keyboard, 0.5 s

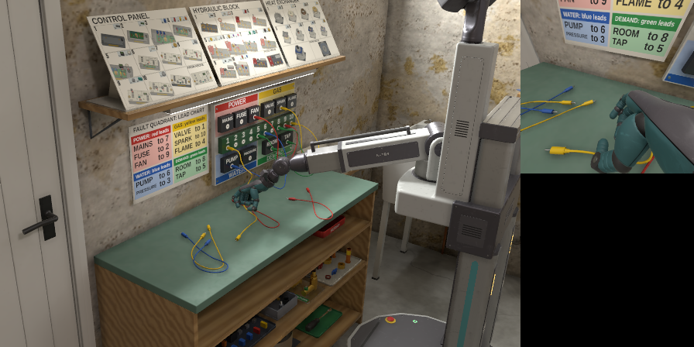R -47 950 2005, -24 85 -46, -82 8 57, 20, tips 17 21 105, 17 75 105, 6 36 86, -9 32 78, -19 32 71. Base. Camera 1027, 1 37 93, 100 -2 0

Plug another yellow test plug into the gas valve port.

> a3 f36 s47 i2 q16 j2 x1
